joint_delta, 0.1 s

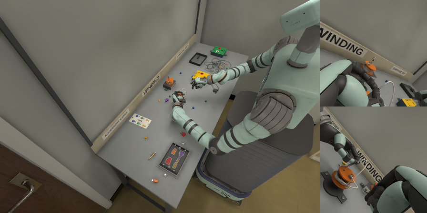R joints 24 34 -52 121 7 -76 80, 441 -71 92, 41 11 -91, 87 24 42, 0, tips 18 37 68, 15 39 104, 5 37 63. L joints 19 10 -16 78 108 -50 19, 486 3 90, -15 -98 -10, -99 14 7, 0, tips 15 -32 90, 16 -44 91, 6 -37 57. Torso joints 297. Base. Camera 163 737 906, 36 -52 -77, -85 -53 -3

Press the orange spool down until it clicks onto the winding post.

R501501501501502500499500t501501500i500500500m500500500 L503497497489521508455500t500499499i501503498m499500500 B500500500
